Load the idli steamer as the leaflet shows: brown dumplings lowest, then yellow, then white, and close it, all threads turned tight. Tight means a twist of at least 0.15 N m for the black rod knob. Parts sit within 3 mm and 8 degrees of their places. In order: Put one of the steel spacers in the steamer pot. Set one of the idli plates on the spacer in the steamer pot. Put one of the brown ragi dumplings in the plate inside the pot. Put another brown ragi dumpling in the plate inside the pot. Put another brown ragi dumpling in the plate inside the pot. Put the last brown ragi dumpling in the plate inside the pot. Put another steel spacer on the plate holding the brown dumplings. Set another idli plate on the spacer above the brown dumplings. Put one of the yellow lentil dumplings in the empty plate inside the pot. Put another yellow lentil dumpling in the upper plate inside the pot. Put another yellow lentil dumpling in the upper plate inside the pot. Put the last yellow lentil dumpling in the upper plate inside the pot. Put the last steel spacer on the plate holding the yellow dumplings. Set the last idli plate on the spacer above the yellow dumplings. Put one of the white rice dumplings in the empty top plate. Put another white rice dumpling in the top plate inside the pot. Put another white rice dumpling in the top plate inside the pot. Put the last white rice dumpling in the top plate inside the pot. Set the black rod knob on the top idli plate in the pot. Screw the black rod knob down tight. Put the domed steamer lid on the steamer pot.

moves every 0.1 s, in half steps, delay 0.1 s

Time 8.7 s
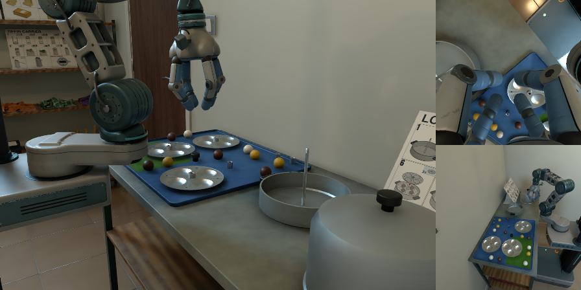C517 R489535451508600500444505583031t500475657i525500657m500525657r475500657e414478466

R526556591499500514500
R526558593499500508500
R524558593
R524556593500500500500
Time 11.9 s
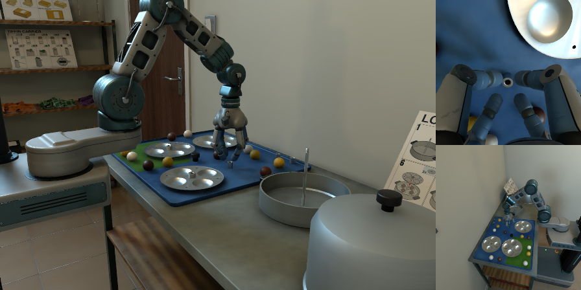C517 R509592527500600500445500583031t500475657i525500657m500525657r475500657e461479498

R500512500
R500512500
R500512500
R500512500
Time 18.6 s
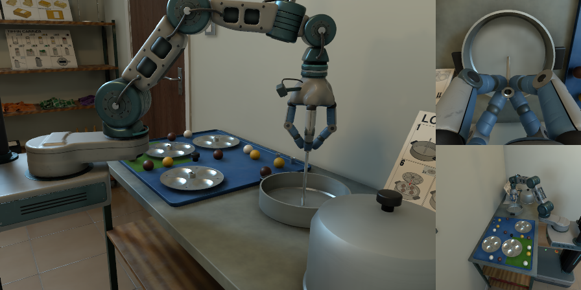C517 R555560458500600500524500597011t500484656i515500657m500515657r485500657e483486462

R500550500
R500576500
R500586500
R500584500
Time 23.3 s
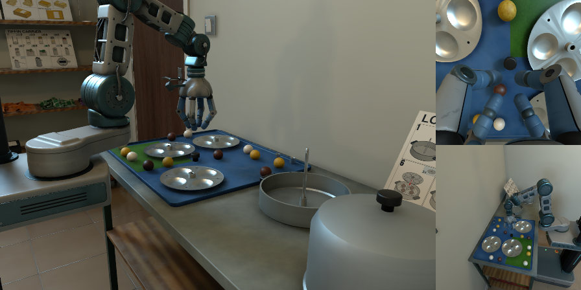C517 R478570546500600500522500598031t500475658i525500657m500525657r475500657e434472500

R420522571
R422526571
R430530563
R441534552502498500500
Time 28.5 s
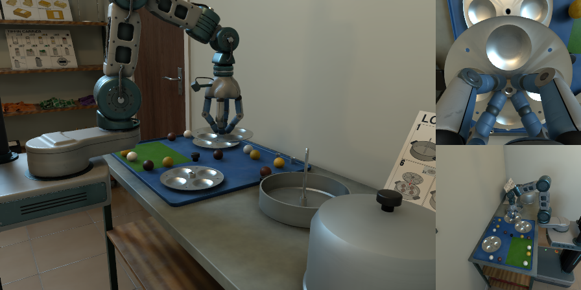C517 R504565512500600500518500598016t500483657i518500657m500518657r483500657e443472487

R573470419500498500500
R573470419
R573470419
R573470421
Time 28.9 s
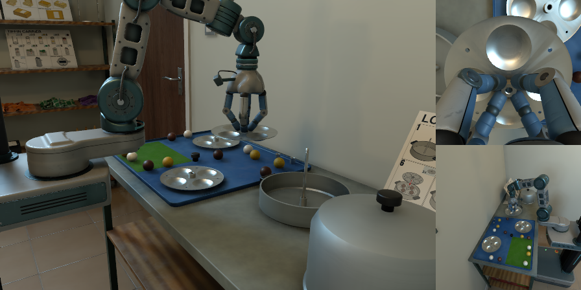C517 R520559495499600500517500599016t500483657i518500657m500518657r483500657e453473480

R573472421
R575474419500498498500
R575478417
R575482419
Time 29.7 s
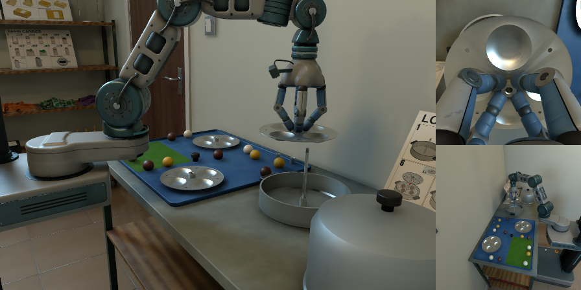C517 R551551462500600500516500599016t500483657i518500657m500518657r483500657e479482464

R515518485500498498500
R506508496
hold
Rt500516492m501474484
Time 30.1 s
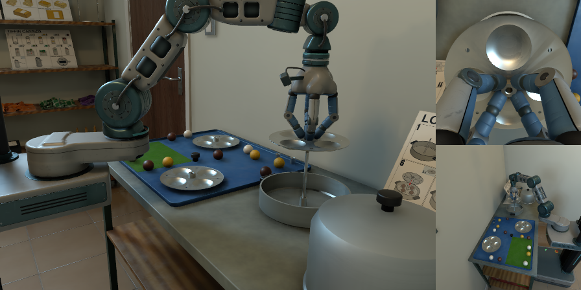C517 R555554458500600500515500599016t500483657i518500657m500518657r483500657e483485461

hold
R500500500
R498504498
R498508498498500500500
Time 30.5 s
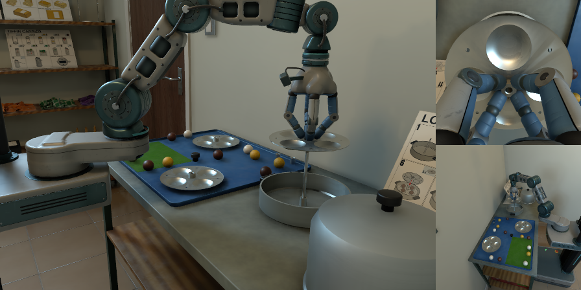C517 R555554458500600500515500599016t500483657i518500657m500518657r483500657e482485461

R498510498
R500510500
R500510500
R500510500m501475484
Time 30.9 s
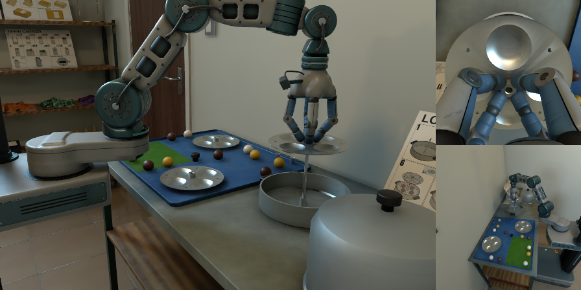C517 R554556457500600500515500599016t500483657i518500657m500518657r483500657e482485462

R500510500
Rm501475484
Rm501475485
Rm501475485
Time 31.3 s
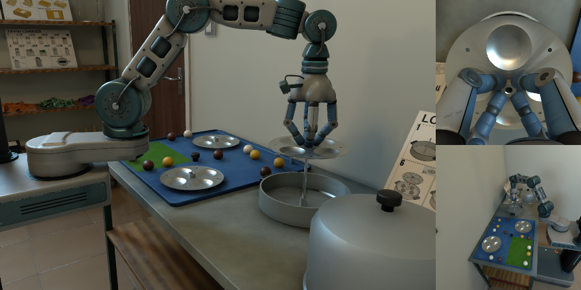C517 R555558457500600500515500599016t500483657i518500657m500518656r483500657e483485462

Rm501475485
Rm501475485
R498512500500502502500m501475485
R498536502m501475485
R500566502m501475485
R500588500m501475485
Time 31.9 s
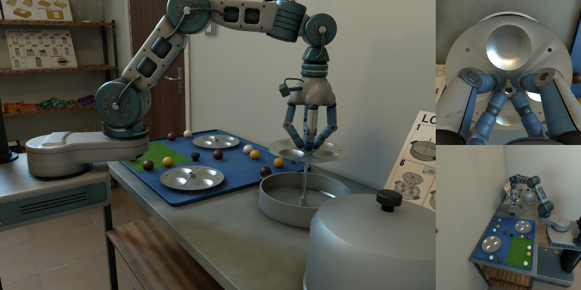C517 R554562457499600500516501599016t500483657i518500657m500518656r483500657e484486462

R500592500m501475485
R500584500m502475485
R498566500m502475485
R498546500m502475485
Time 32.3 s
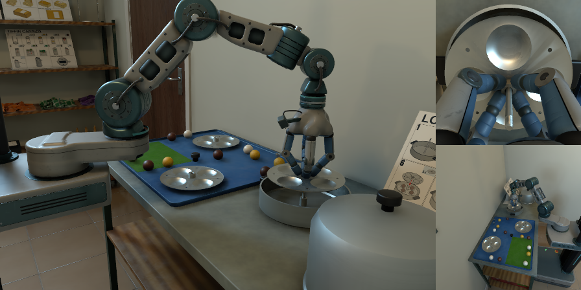C517 R554580457499600500516501599016t500483657i518500657m500518656r483500657e488490462

R500526500m502475485
R500510500m502475485
R500502500m502475485
Rm502475484
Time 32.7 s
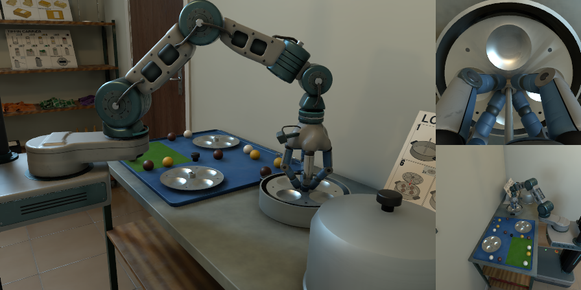C517 R554587457499600500516501599016t500483657i518500657m500518656r483500657e490492462

Rm502475484
Rt500512494i479500488m501481489r519500489
Rt500504498i493500497m500493497r507500497
Rt500499500i501500500m500501500r499500500
Rt500497500i503500500m500503500r497500500
Rt500495500i505500500m500505500r495500500
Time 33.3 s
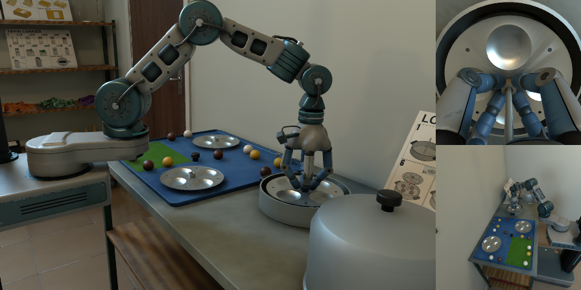C517 R554587457499600500516501599019t500481657i520500658m500519657r481500657e490492462

Rt500486500i513500500m500513500r487500500
Rt500488500i511500500m500511500
Rt500492500r491500500
Rm500503500
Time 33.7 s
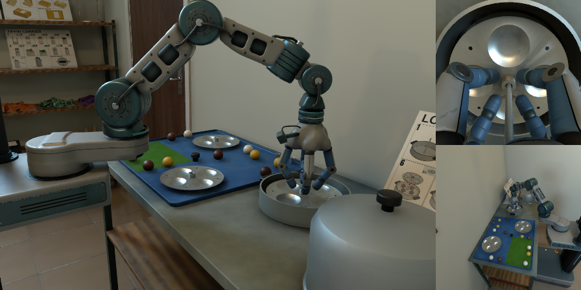C517 R554587457499600500516501599042t500469657i530500658m500530657r470500657e490491462

Rr499500500
R500496500
R500476500
R500448500
R498420500
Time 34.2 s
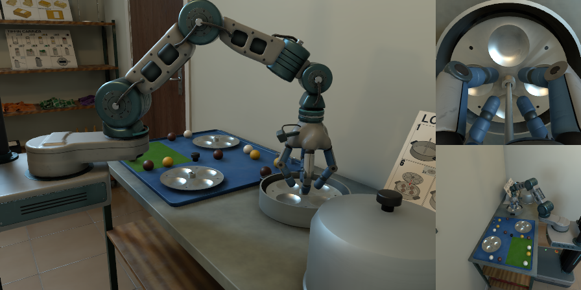C517 R555585457499600500516501599044t500468657i532500658m500531657r469500657e489491462

R498400500
R494392504
R483396509e469476510
R454420527e447466521
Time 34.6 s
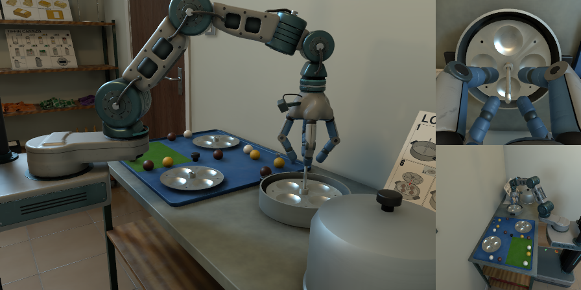C517 R554566458500600499516501599044t500468657i532500658m500531657r468500657e483486462

R425450545e426456531
R407480554500498502500e414456536
R401500555
R401516555
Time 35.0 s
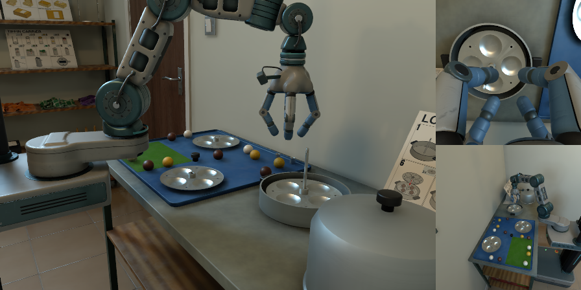C517 R540554466500600500516500599044t500468657i532500658m500531657r468500657e469477467

R401522555
R401524555
R401526555500498500500
R403528554
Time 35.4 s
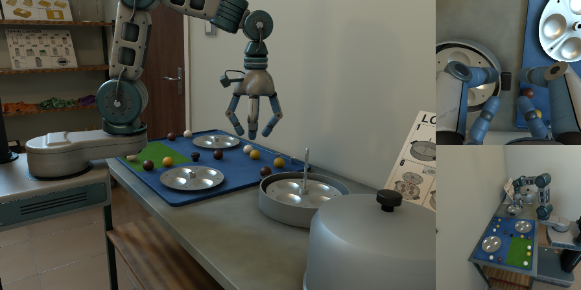C517 R520558477500600500515500599044t500468657i532500658m500531657r468500657e451472474

R403528554
R403528554
R403528554
R405528554
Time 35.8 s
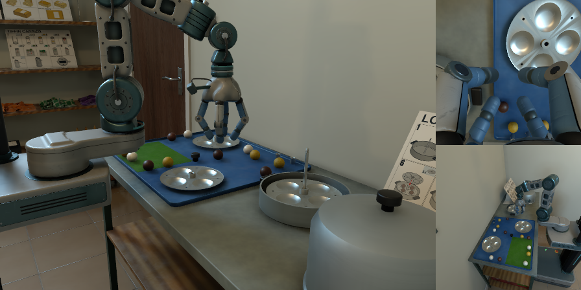C517 R499564488501600500515500599044t500468657i532500658m500531657r468500657e433471478

R407526552502498502500
R419524545e441506510
R434520536e453506511
R442518534e456502531
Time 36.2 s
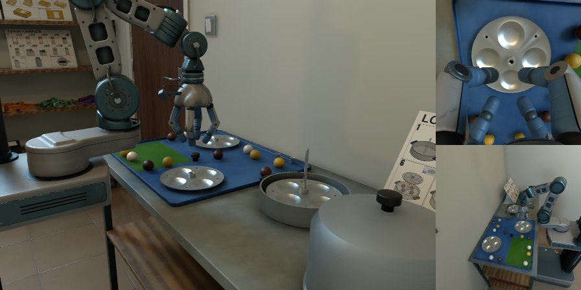C517 R480570499501600500514499599044t500468657i532500658m500531657r468500657e418472479

R438518536e446498558
R427522543e438494568
R417526546e437494554
R413528546e440494538
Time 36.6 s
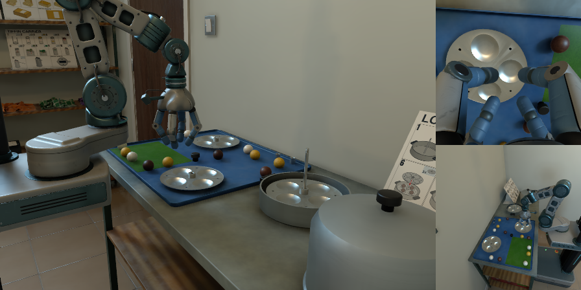C517 R466574507500600501514499599044t500468657i532500658m500531657r468500657e407472489

R415530548e448494525
R423530543498498500500e461496517
R438528534e473498510
R457526523e487498509
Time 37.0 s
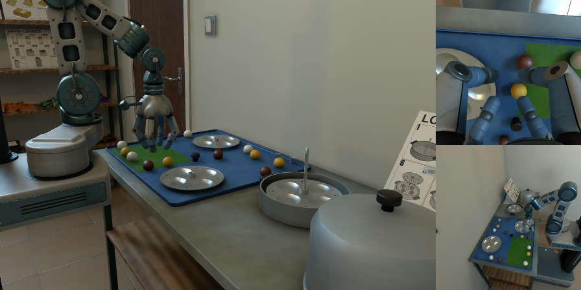C517 R449580516500600500513500599044t500468657i532500658m500531657r468500657e396471495

R473520516
R488510507
hold
R500500500
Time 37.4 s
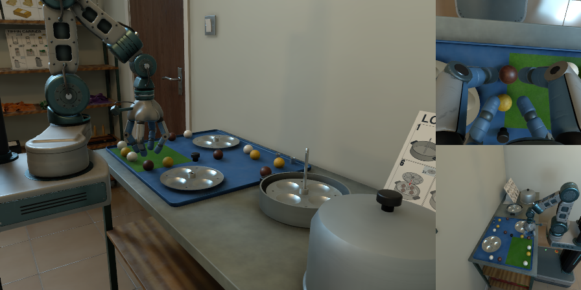C517 R442585520500600500513500599044t500468657i532500658m500531657r468500657e394471497

hold
R500502500
R500514500
R500530500
R502542500
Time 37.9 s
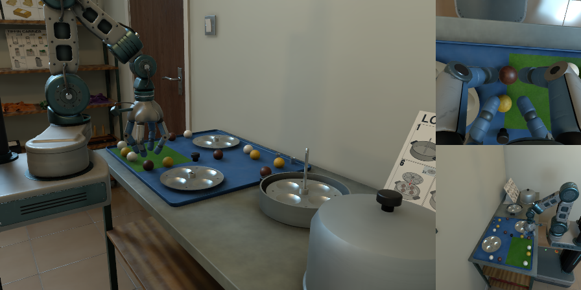C517 R442586520500600500513500599044t500468657i532500658m500531657r468500657e396471497

R502546500e534512524
R500540500
R498530498
R502516500
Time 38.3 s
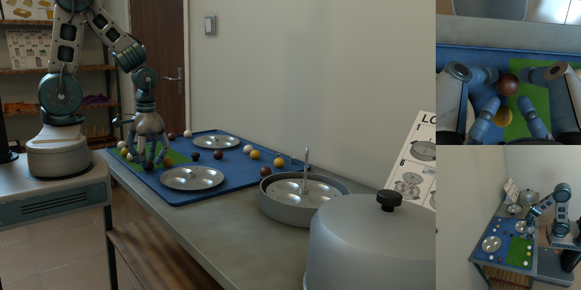C517 R442595520499600500513500599044t500468657i532500658m500531657r468500657e403473501

hold
hold
hold
hold
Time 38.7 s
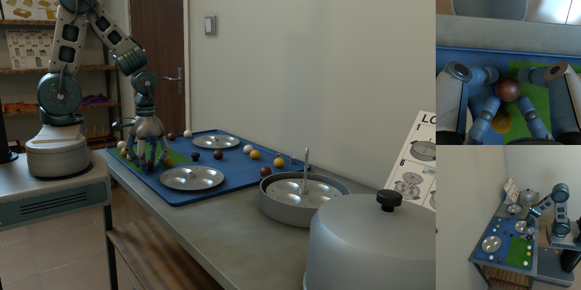C517 R442597520500600500513500599044t500468657i532500658m500531657r468500657e404473502

Rt500505500i495500500m500496501r505500500
hold
Rt500505500i495500500
Rt500505500i495500500m500495500r505500500
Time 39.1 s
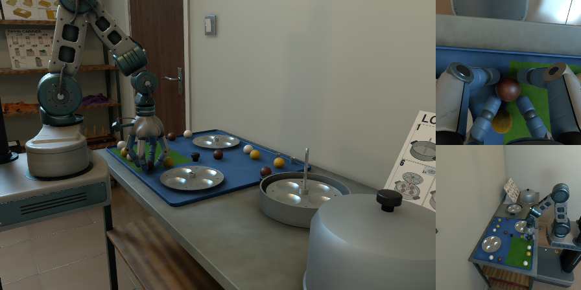C517 R442597520500600500513500599039t500472657i529500658m500529658r471500657e404473502

Rt500505500i495500500m500494500r505500500
Rt500499500i495500500m500494500r499500500
Rt500502499i496500498m500496498r504500498
Rt500504498i493500497m500493497r507500497
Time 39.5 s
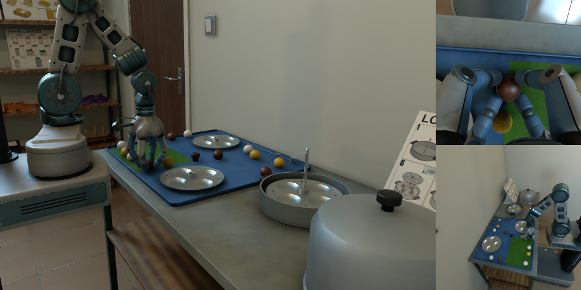C517 R442597520500600500513500599033t500474658i526500658m500526659r474500658e404473502

Ri496500497m500496497r506500497
Ri496500498r505500499
R504494496t500503499
R517476491r504500499
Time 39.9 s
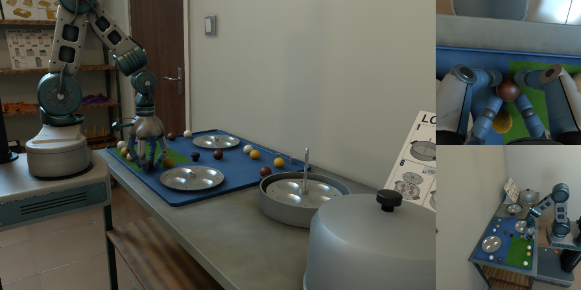C517 R442597520500600500513500599032t500475657i525500657m500525658r474500657e404473502

R537460482502500500500
R562454470
R582456461
R593458456500498500500i495500498m500495498r505500497
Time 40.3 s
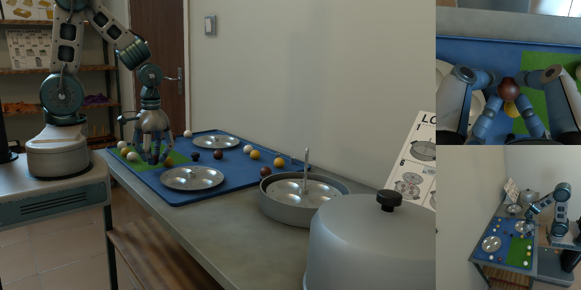C517 R450590516500600501513499599031t500475657i525500657m500525657r475500657e403472500

R595460454t500504498
R595462452
R595462452i495499498r505499498
R595462452500498498500t500503499i495499498r505499499
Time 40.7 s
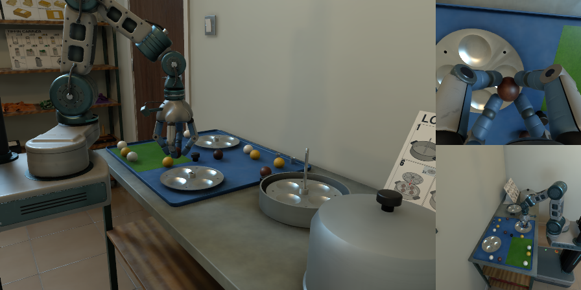C517 R469581507500600501512499599031t500475657i525500657m500525657r475500657e413472498

R595464454e560516492
R595464454e561518490
R593464452e569514485
R599464451500498498500
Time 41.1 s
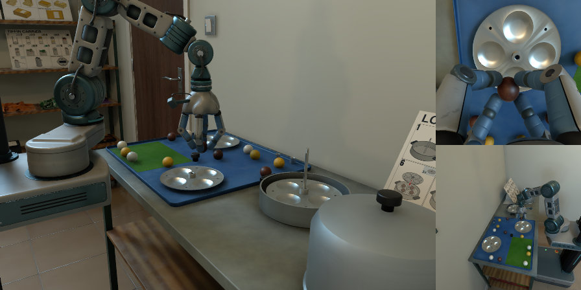C517 R489573497500600501511499599031t500475657i524500657m500525657r475500657e426474496

R599464451
R595464454
R595464452
R597466452500498498500
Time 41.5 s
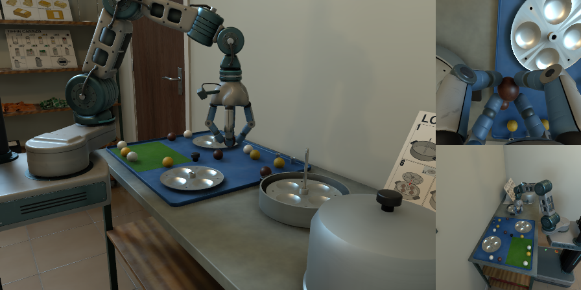C517 R510565487501600501510499600031t500475657i524500657m500525657r476500657e442477492

R595466452
R593466452
R591470454
R581478459
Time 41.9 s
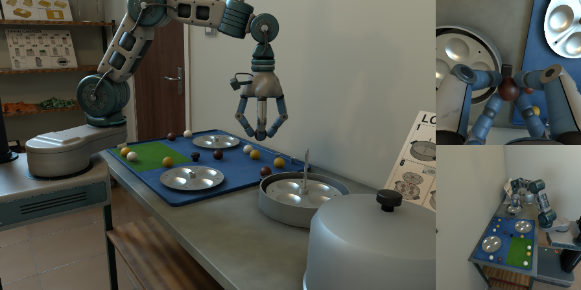C517 R530558477501600501509499600031t500475657i524500657m500525657r476500657e459482486

R566488468500498498500
R549496477
R531502486i496499499r505499498
R514502493
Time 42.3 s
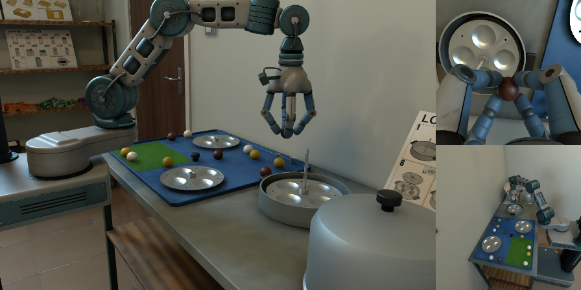C517 R544555470501600500508499600030t500475657i524500657m500525657r476500657e472487480

hold
hold
hold
R500522500500500502500
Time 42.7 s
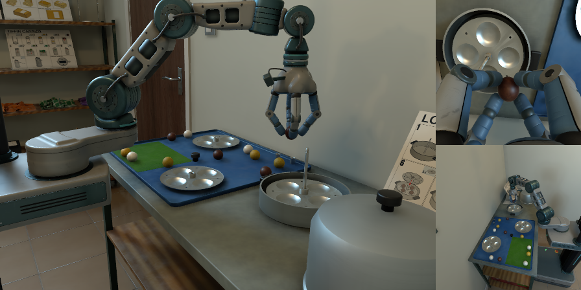C517 R546555469502600501508499600030t500475657i524500657m500525657r476500657e474488479

R500546500
R500570500498500502500t500504499i496499499r505499498
R500584500i496499499r505499498e511528509
R500592500i496499499r505499498
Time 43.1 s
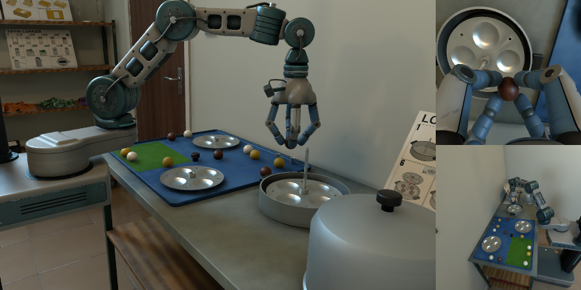C517 R546564469500600500508500600030t500475657i524500657m500525657r476500657e475490479

R500592500i496499498r505499498
R500578500i496499498m500496499r505499498
R500564500i496499498r505499498
R498546500i496499498r505499498
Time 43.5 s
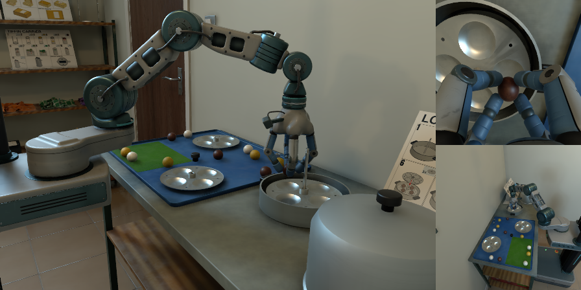C517 R546582469500600500508500600030t500476657i524500657m500525657r476500657e478496480

R498532500500500500500i496499499r505499498
R500516500i496499498r505499498
Ri496499499r505499498
Ri496499498r505499498
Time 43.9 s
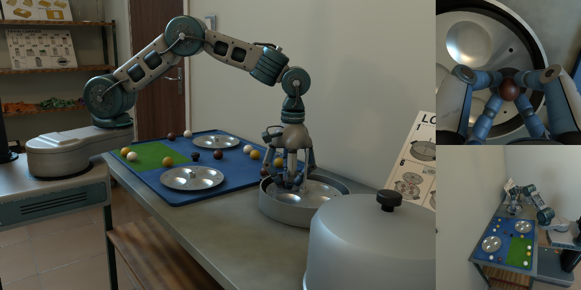C517 R546590469500600500508500600030t500476657i524500657m500525657r476500657e480499479

Ri496499498r505499498
Ri496499498r505499498
Rt500502499i498499499m500498499r502499499
Rt500499500i500500501m500501500r501500500
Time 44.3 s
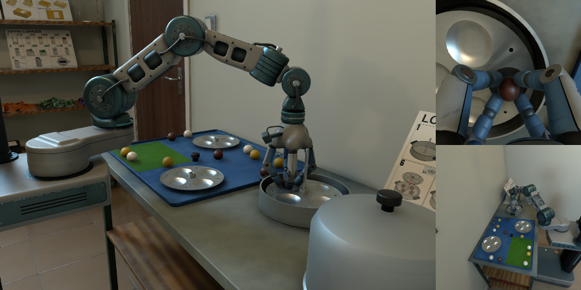C517 R546590469500600500508500600030t500476657i524500657m500525657r476500657e480499479

Rt500498500i502500500m500502500r498500500
Rt500496500i504500500m500504500r496500500
Rt500494500i506500500m500506500r494500500
Rm500505500
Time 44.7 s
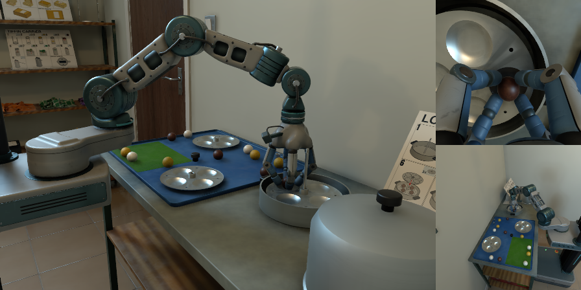C517 R546590469500600500508500600034t500473657i526500657m500527657r474500657e480498479

Rm500503500
hold
R498488502r499500500
R496464504
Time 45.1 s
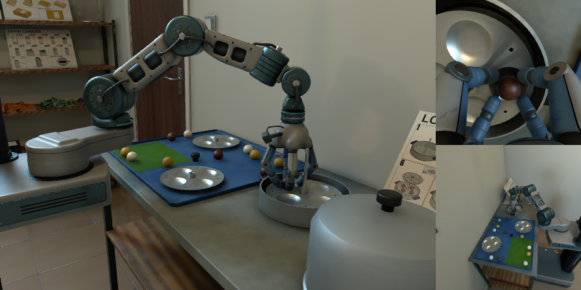C517 R546590469500600500508500600044t500468657i531500657m500531657r469500657e480498479

R485450523
R469454554
R453468581
R446480594500498500500
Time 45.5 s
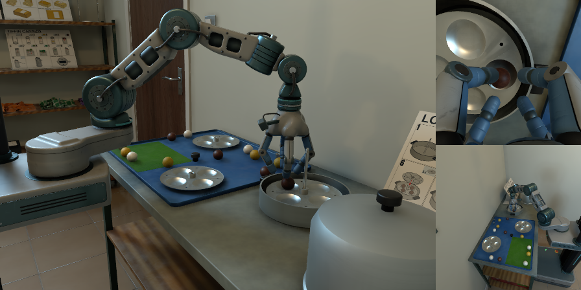C517 R543581474500600500508500600044t500468657i531500658m500531657r469500657e475494483

R444490594
R444496596500498502500e449488551
R444500598500496502500
R442502598
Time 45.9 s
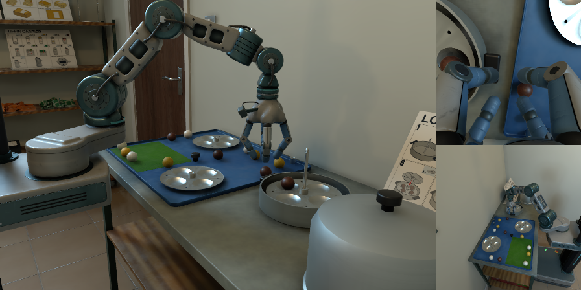C517 R531579494500600500507500600044t500468657i531500658m500531657r469500657e464489493

R444504596
R444504596500498500500
R444504596
R444506596500498502500
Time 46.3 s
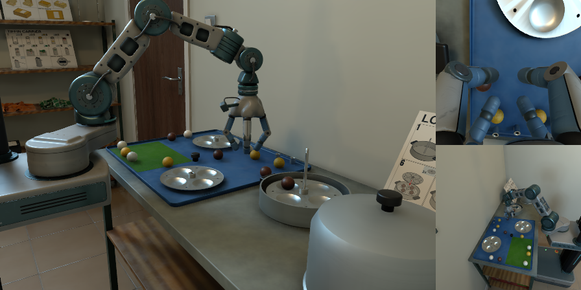C517 R519579515500600500505500600044t500468657i531500658m500531657r469500657e454486503

R444508596500496502500
R446510594
R448510588e468508538
R455512575e472512534
